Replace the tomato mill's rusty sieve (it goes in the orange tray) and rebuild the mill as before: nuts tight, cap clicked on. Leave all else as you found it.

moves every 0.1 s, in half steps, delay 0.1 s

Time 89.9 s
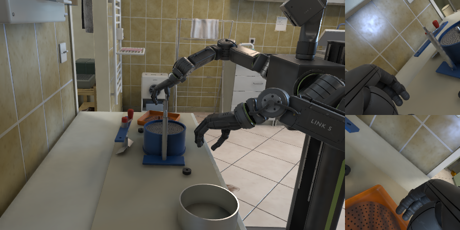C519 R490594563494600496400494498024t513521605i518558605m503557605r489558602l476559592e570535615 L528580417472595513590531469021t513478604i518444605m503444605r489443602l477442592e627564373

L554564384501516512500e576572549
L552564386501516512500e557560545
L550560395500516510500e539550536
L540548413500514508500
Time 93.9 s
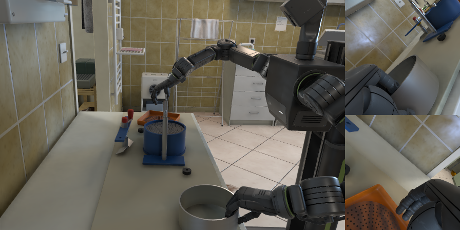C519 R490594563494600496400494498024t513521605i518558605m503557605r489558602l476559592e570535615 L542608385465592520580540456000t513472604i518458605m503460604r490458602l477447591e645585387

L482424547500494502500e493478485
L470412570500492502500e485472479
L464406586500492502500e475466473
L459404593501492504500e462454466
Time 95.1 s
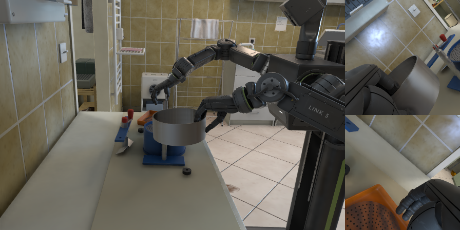C519 R489594563494600496400494498024t513521605i518558605m503557605r489558602l476559592e570535616 L523566424464592513586538467000t513472605i518459605m503460604r490458602l477447591e621559372

L466422614503490503500
L472434621503488503500
L480452630503488503500t500481493l500500501
L485466636501488504500e387380562
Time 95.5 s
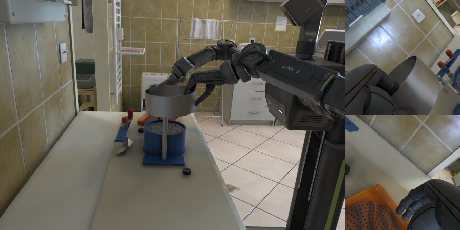C519 R490595563494600496400494498024t513521605i518558605m503557605r489558602l476559592e570535616 L517554443463592511588538473000t513472605i518459605m503460604r490458602l477447591e602539372

L492480639501488504500e387384580
L496488640501488504500e388392597
L499494642501488504500l500502499e390402613
L500500639501488504500e392418624
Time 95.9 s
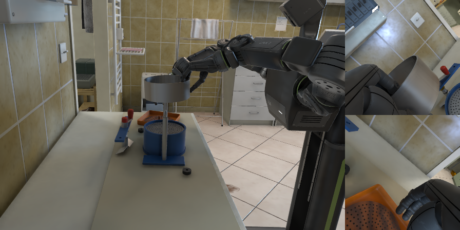C519 R489594563494600496400494498024t513521605i518558605m503557605r489558602l476559592e570535616 L514551466463592508590538479000t513472605i518459604m503460604r490458602l477446592e583519384

L499520625501488504500e403442624
L501546604503490503500e419458616
L501572567e438480590
L503592534l499500500e448506561
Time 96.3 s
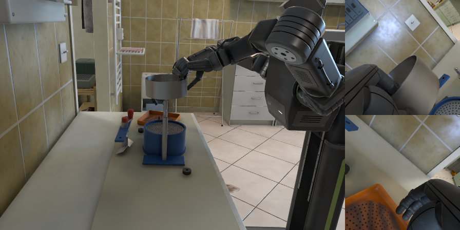C519 R489595564494600496400494498024t513521605i518558605m503557605r489558602l476559592e570535616 L514556486462592506591539485000t513472605i518459604m503460604r490458602l477447591e567507404

L505602511e451532536
L506604501500500502500e450548523
L503588497e457550518
L503568497e468540513
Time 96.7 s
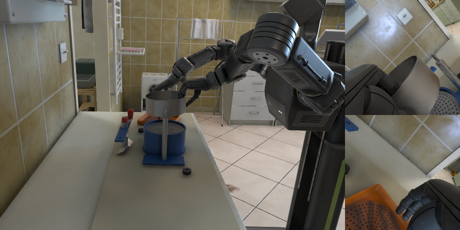C519 R490595563494600496400494498024t513521605i518558605m503557605r489558602l476559592e570535616 L514573489462592506591539486000t513472605i518459604m503460604r490458602l477446592e558510413

L503540497
hold
hold
L504498499
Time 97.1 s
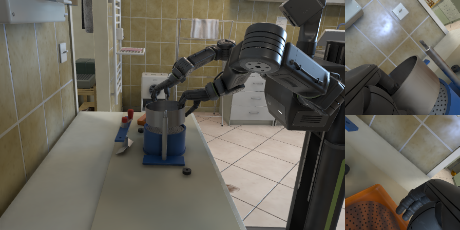C519 R490595563494600496400494498024t513521605i518558605m503557605r489558602l476559592e571535616 L514580489462592506591539486000t513472605i518459604m503460604r490458602l477446592e554515414

L504496499
hold
L503498497
L503506497
L505512497
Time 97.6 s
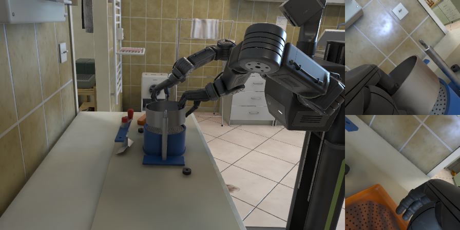C519 R490595564494600496400494498024t513521605i518558605m503557605r489558602l476559592e571535616 L514581489462592506591539486000t513472605i518459604m503460604r490458602l477446592e554515415

L505516497
L505518497
L503516497t499481492r500501499l501501500
L500514498
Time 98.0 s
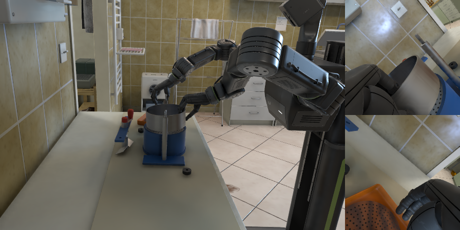C519 R489595563494600496400494498024t513521605i518558605m503557605r489558602l476559592e571535616 L514584488462592506591539486000t513472605i518459604m503460604r490458602l477446592e553518415

L496510499
L496508499499500504500
L500508498500500508500t500481493r500501500l499500500
L504510499501500512500e490510508
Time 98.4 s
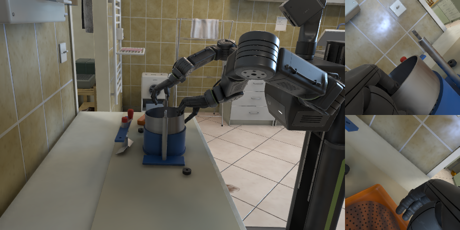C519 R489595563494600496400494498024t513521605i518558605m503557605r489558602l476559592e571535616 L513587488461592506591539486000t512472604i518459604m503460604r490457602l477446592e551520415

L508512498501500512500
L508508498503500512500
hold
hold
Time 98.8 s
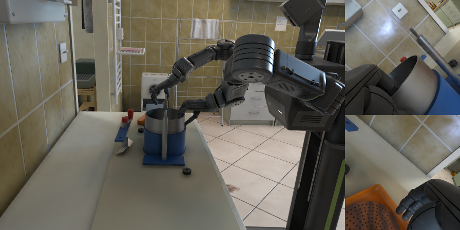C519 R490595564494600496400494498024t513521605i518558605m503557605r489558602l476559592e571535616 L513589488456590506589544486000t512472604i518459604m503460604r489457602l477445592e550522416

hold
L504496499
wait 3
L503496497
hold
hold
R495496485t500494500i500506500m500506500r500506500l501506500 L503500497500500500500t500490497i499504498m500501500
R485492469502500500500t500490500i500510500m500510500r500510500l501510500 Lt500501500i500501500m500501500r500501500
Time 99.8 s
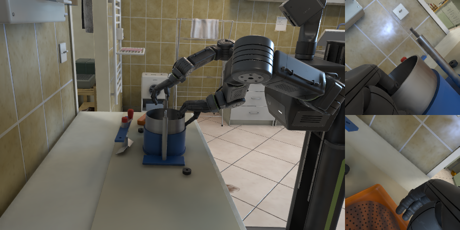C519 R490595563494600496400494498024t513521605i518558605m503557605r489558602l476559592e571535616 L514589488456589507588545486000t512472604i518459604m503460604r489457602l477445592e550522416

R471486445 Li500499500m500499500r500499500l500499500
R458482423502500498500e433476437 L502498498t500501500i501498500m500498500r500498500l500498500
R446478405502500498500l500502500e423472419 L502498498t500501500i500497500m500497500r500497500l500497500
R440478397503500497500 L502494498t500502500i500497500m500496500r500496500l500496500
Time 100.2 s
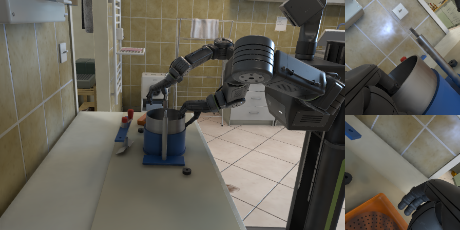C519 R485593556495600497400495498043t513512605i518567605m503567605r489568602l477569592e564533610 L514589488456590506589544486004t513475604i518458604m503459604r489456602l477444592e550522416

R439476391503500497500 L502480498t500507500i500489501m500488501r500491499l500493500
R438476389 L502462500t500501500i500494501m500492501r500493500l500499500
R438474389502500498500 L502440500t500505500i500490501m500489501r500490500l500496500e524460489
R439476391502500498500 L500422498t500509500i500488500m500488500r500488500l501492500e533448484
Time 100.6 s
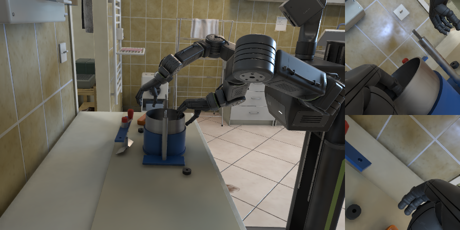C519 R475590539498600498400498498044t513511605i518567605m503567605r489568602l477570592e551529594 L514587488456590506588545486017t512479605i518450605m503450605r489449602l476439592e551521415

R442476394502498498500 L483416489499498496500t500514500i500484500m500485500r500488500l501488500e542448476
R445478402 L460420478500496490500t500509500r500489500l501493500e544458468
R456482420502500500500 L431442464500494482500t500503500l500497500e538476467
R466486440 L406466453499492476500r500497500l500501500e523492472
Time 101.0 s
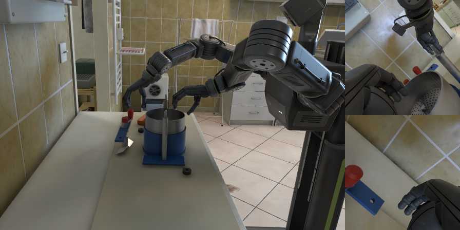C519 R465586522500600499400500498044t513511605i518567605m503567605r489568602l477570592e542530575 L511574486458591506590543487043t512490605i518434606m503435605r489435602l477429592e557513412

R480492466 L392484446498490474500l500502500e509504486
R493496485500500500500 L385494444498490472500e496508499
L383502442498490472500e484512512
L383512444500490473500e472520523
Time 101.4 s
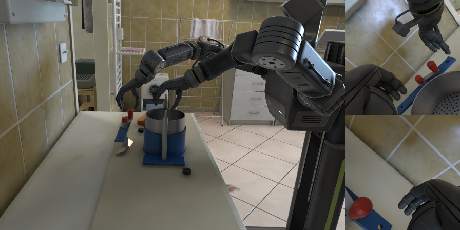C519 R460585514500600500400500498044t513511605i518567605m503567605r489568602l477570592e539531566 L495571478472596503596528491044t512489605i518432606m503433605r489432602l477430592e560512409

L385528444498488474500
L389542445499488476500
L398554449499490478500
L412558454498492480500
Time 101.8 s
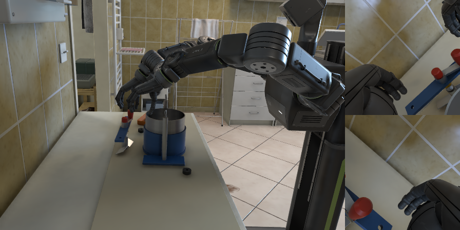C519 R460584514500600500400500498044t513511605i518567605m503567605r489568602l477570592e539531566 L476574469488599501599512497044t512489605i518432606m503433605r489432602l477431592e555516413

L431552464498494484500
L451542474497494488500
L472526486
hold
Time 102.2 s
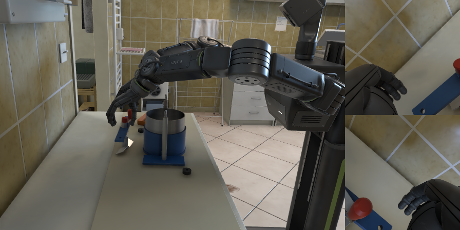C519 R460584514500600500400500498044t513511605i518567605m503567605r489568602l477570592e539531566 L463582462499600501600501501044t512489605i518432606m503433605r489432602l477431592e548524418

hold
L502500500500500500500
hold
hold
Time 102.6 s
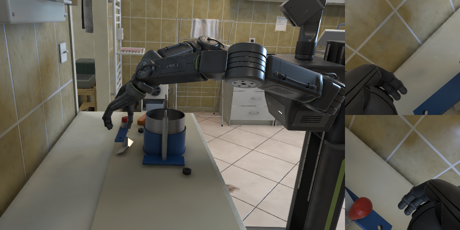C519 R460584514500600500400500498044t513511605i518567605m503567605r489568602l477570592e539531566 L461584461500600500600500502044t512489605i518432606m503433605r489432602l477431592e547526419

hold
R502510500 L502512502e496502509
R502524500t500502500r500499500l500499500 L503526503i500501500r500501500l500501500
R502542500t500501500i500499500m500499500 L503542503t501494499i500503499m500501500
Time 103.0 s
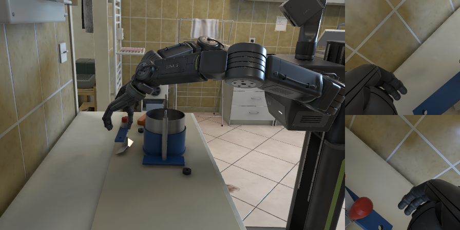C519 R460585514500600500400500498044t513511605i518567605m503567605r489568602l477570592e539531566 L461585461500600500600500502044t512489605i518432606m503433605r489432602l477431592e547526420

R502552502 L502552502t500499500i500501500
R502552502 L502550502
R502544502t500503500i500498500m500497500r500497500l500499500e494522493 L502544502t500498500i500503500m500502500r500503500l500501500
R502528502t500508500i500492500m500492500r500492500l500493500e496512493 L502528502t500491500i500509500m500508500r500508500l500507500
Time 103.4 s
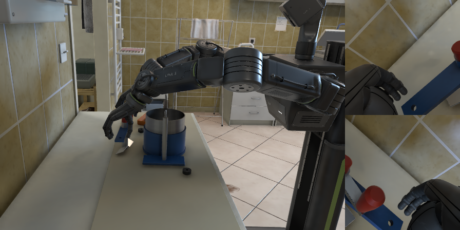C519 R460593514500600500400500498042t513512605i518567605m503566605r489567602l477569592e538535566 L461593461500600500600500502042t513488605i518434605m503434605r489433602l477432592e546529420

R504516499t500512500i500488500m500489500r500489500l500489500 L504516499t500494500i500506500m500506500r500506500
Rt500505499i500498500m500499500r500495500l500493500 Lt500495499m500502500r500506500l500507500
Rt501510497i500497499m500499499r500496500l500495500 L504504499t501489498i500505499m501502500r500505500l500506500
R502500502t501516495i499494498m501497498 Lt501483496i500509498m501504499
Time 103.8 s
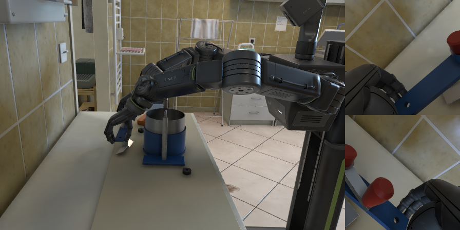C519 R460596514500600500400500498028t513519604i518560605m503560606r489558602l477560592e538536565 L461596461500600500600500502029t513481604i518440605m503439605r489441602l477439592e545531420

Rt501515496i499491498m501494498
Ri500490498r500498500l500499500 Lt501485496i499511497m500506498r500503500l500502500
Ri500490498m500493498l500499500 Lt501485496i499512497m500507498
Rt501514496
Rt501515496 L502496502m500506499
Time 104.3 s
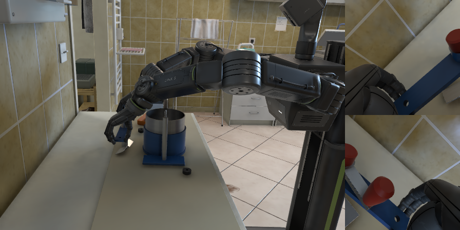C519 R460597514500600500400500498026t513521604i518559605m504560605r489555602l477557592e538536565 L461597461500600500600500502025t513478604i517441605m504440605r489446602l477444592e545531420

R502492500 L502490502t501488497i500510498m500503500r500502500l500502500
R504484499 L502482502i500510498m500502500l500503500
R504472501 L504472501r500502500
R504466501 L504466501t501490497i500511497m500502500r500502500l500502500
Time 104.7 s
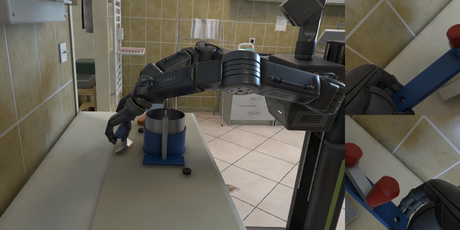C519 R460596514501600500400501498026t513521604i518559605m503559605r489555602l477557592e538536565 L461596461500600500600500502013t513471603i518445605m504447604r489447602l477446592e545530420

R504462501 L504462501t501489497r500502500l500502500
R504464499 L502462502
R504472499 L502472502
Lt500493498i499507498r500501500
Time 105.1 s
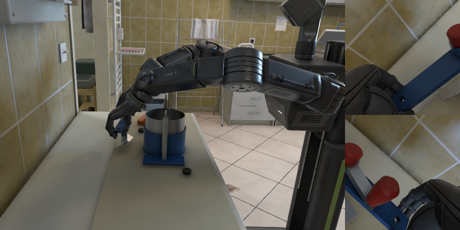C519 R460591514500600500400500498026t513521604i518559605m503559605r489555602l477557592e538534566 L461591461500600500600500502012t513471603i518446605m504448604r489450602l477448592e546528420

L504492501t500496499i499506499m500499500
Lt500499500i500504500m500498501
Lt500499500
Lt501500500i500504499
Li500503499m500499500
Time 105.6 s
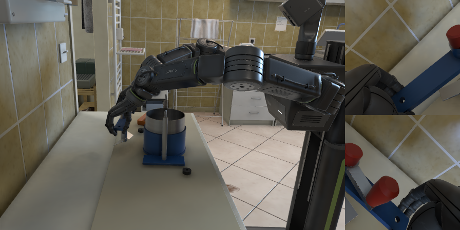C519 R460589514500600500400500498026t513521604i518559605m503559605r489555602l477557592e539533566 L461589461500600500600500502016t512474604i518445606m504447605r489451602l477448592e546528420

Lt500499500
R504496501 L503496503t500499500i500502500
hold
L505496503t500499500i500502500
hold
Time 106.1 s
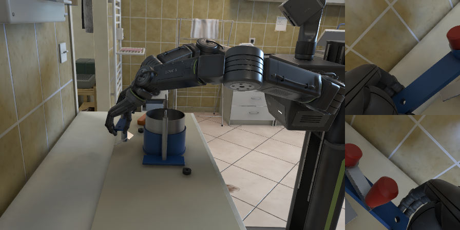C519 R460589514500600500400500498026t513521604i518559605m503559605r489555602l477557592e539533566 L461589462500600500600500502019t512476605i518445606m504446605r489451602l477448592e546528420

Li500502499
Lm500499500
hold
R504486499 L502488502
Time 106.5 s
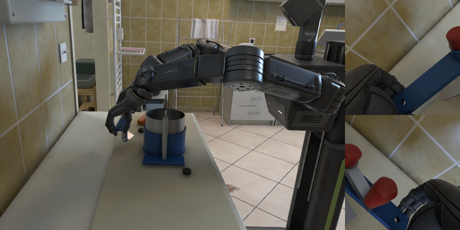C519 R460589514500600500400500498026t513521604i518559605m503559605r489555602l477557592e539533566 L461589462500600500600500502019t512477605i518445605m504446605r489451602l477448592e546528420

R504470499 L502472502
R504442499502500502500 L504446501502500502500e503480505
R504412501504500501500e508464488 L504418501504500501500e509470504
R504388501504500501500e510452481 L504396499504500501500t501497499
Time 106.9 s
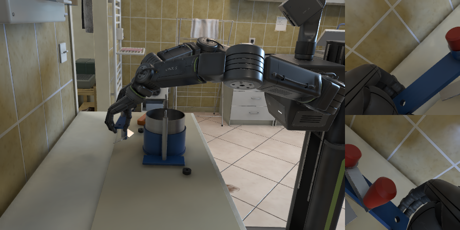C519 R460586514500600500400500498026t513521604i518559605m503559605r489555602l477557592e539531566 L461586462500600500600500502020t512477605i518444605m504445605r489451602l477448592e546526420

R504374499504500501500 L504382499504500501500
R508370500504500501500 L510380500504500501500
R516372500506500501500 L516382500506500501500t501493498i500505499m500501500
R541394501 L541402501t501488497i499507498m500503499
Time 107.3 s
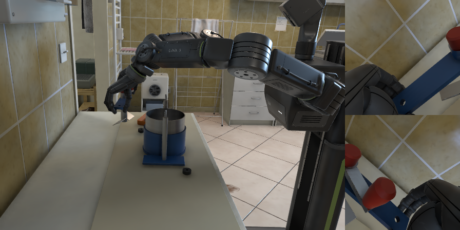C519 R460567514500600503400500498026t513521604i518559605m503559605r489555602l477557592e541523564 L461568462499600503600501502020t513477604i518444605m504445605r489451602l477448592e549520420

R576428502e530448532 L574432502t502484495i499510497m500504499e541458462
R605460501e541440554 L605462503e553458445
R622482504e550438559 L622482504t502490497e560464438
R628492504e551442556 L628494504t501494498i500507498m500500501e562472439
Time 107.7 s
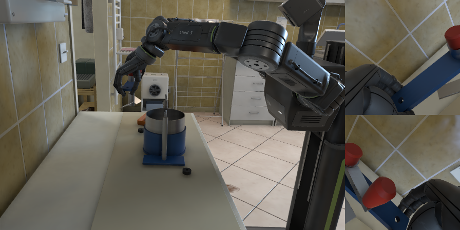C519 R469553513499600505400499498026t513521604i518559605m503559605r489555602l477557592e546514568 L470556462499600505600501502012t513472603i517445605m504449604r489451602l477448592e556513414

R628498504e557440547 L628498502t501496499i500506499m500499501e561480443
R615510503e549452536 L613510503t501497499i500505499e551488452
R591530504 L591528502t501498500i500504499m500499500e534500462
R562546503 L562546503t501499500i500504499m500498500e517510474
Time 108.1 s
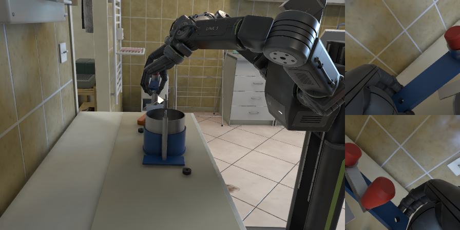C519 R489552514498600505400498498026t513521604i518559605m503559605r489555602l477557592e555504577 L491555462498600505600502502014t513473603i517445605m504448605r489451602l477448592e566508404

R533558503 L533556501t500499500i500503499e501516485
R515558501 L515558501i500502500e492518493
R506552501 L506552501t500497499i500503499e489516498
R504540501 L504538501t501493499i500505499m500501500e488514501
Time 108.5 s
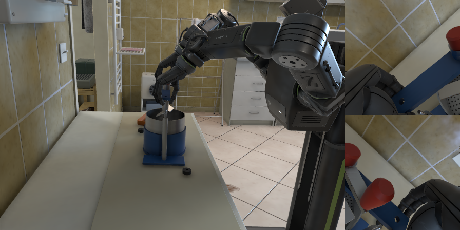C519 R497561514499600505400499498026t513521604i518559605m503559605r489555602l477557592e557503579 L498564462499600505600501502017t513475604i517445605m504446605r489451602l477448592e568510400

L504522501e492508500
Rt502515496m500495499 Lt501492498i500506499e494504501
Lt500495499i500505499
Lt500498499i500504499
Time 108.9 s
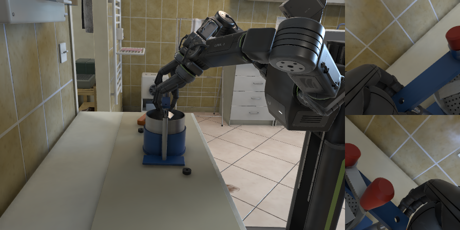C519 R497566514500600505400500498026t513521604i518559605m503559605r489555602l477557592e555505579 L498569462499600505600500502015t513474604i518445605m504447605r489451602l477448592e567512400

Lt500499500m500499500
R502498502 Lt499500500i500503499
R502504502500498500500 L505502503i500502500
R500508502 L507508503500498500500t500499500
R500512502 L507512503m500499501
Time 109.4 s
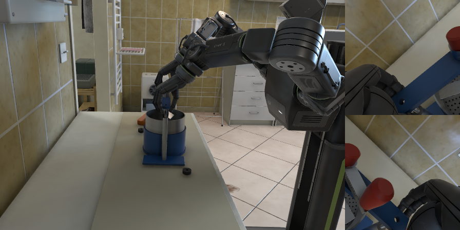C519 R497566514500600505400500498026t513521604i518559605m503559605r489555602l477557592e555505579 L498569462499600505600500502017t512476604i518445605m504446605r489451602l477448592e567512400

R502514502 L505512503t501499500
R502514502 L504514501i500502499m500499500
R502512502 L502512502
R502508502 L502508502
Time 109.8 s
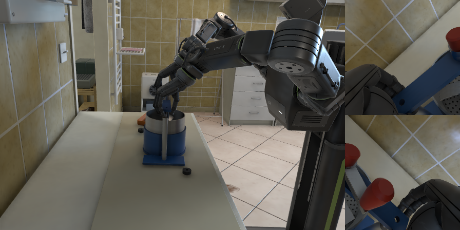C519 R497569514500600505400500497026t513521604i518559605m503560605r489555602l477557592e554506579 L499572463500600505600500503019t513477605i518445606m504445605r489451602l477448592e566513400

Lm500501500r500501500l500501500
hold
Lr500494500l500495500
hold
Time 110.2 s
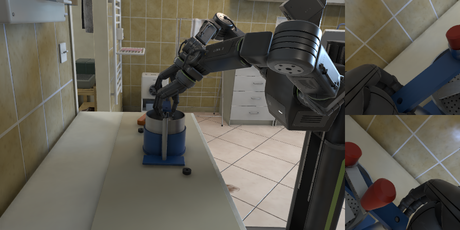C519 R497571514500600505400500497026t513521604i518559605m503560605r489555602l477557592e554507579 L498573463500600505600500503017t513475605i518446605m504446605r489451602l477449592e566513400

hold
R502494502 L502494500
L502490500
R502492502
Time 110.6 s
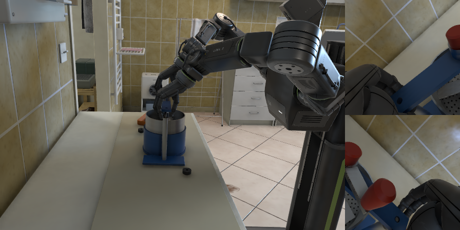C519 R497570514500600505400500497026t513521604i518559605m503560605r489555602l477557592e554507579 L498573463500600505600500503016t513475605i518446605m504446605r489445602l477444592e566513400

Lr500507500l500506500
L500498502
R504498501 L502500502
R504500501 L502504502
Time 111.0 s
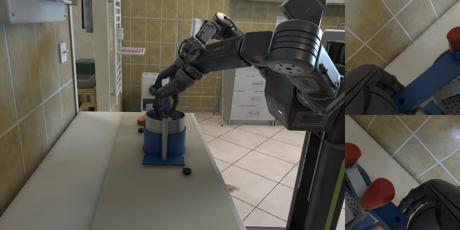C519 R497570514500600505400500497026t513521604i518559605m503560605r489555602l477557592e554507579 L498572463500600505600500503018t513476605i518445605m504446605r489450602l477448592e566513400

R502502500
R502500500 L502502502
hold
hold
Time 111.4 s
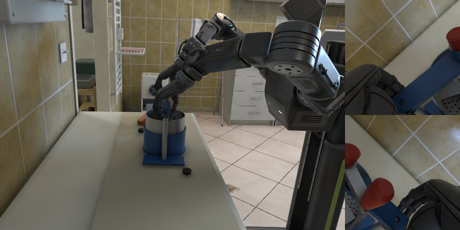C519 R497570514500600505400500497026t513521604i518559605m503560605r489555602l477557592e554507579 L498573463500600505600500503018t513476605i518445605m504446605r489452602l477450592e565513400

hold
R504502501 L504500501
R502508502 L504504499t500499500i500501500
R502512502 L502508500t500501500i500499500m500499500r500499500l500499500
R502512502 L502510500t500502500i500499500m500498500r500498500l500498500
